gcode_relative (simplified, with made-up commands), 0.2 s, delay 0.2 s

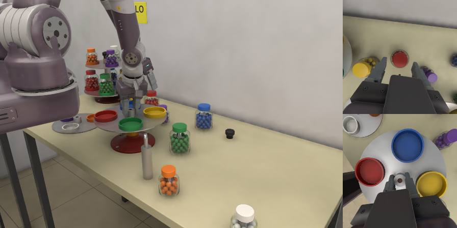R 357 40 124, 3 31 -95, 100 -7 0, 29. L 560 262 131, 35 5 -93, 15 -99 0, 70. Base. Camera -46 -817 493, 52 77 -38, 83 -56 -2

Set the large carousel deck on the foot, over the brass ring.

T1 G91 G1 X0.1 Y-0.3 Z-9.9 A0.0 B0.0 C-0.7 S19.7
